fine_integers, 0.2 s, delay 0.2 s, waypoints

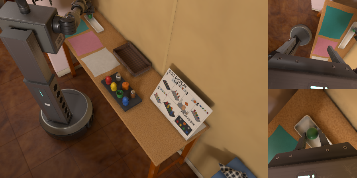R 750 -122 42, 33 10 -94, 29 -96 0, 40. L 400 106 350, 0 0 -100, 72 -70 0, 110. Camera -1042 -934 1486, 57 11 -82, 21 -98 1
74955,-12214,4214,-30110,-4527,-5309,3955,40040,10585,35020,28918,12237,54,11000

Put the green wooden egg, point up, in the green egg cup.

74985,-12269,4201,-30100,-4518,-5322,3656,40041,10523,35022,28868,12356,55,11000
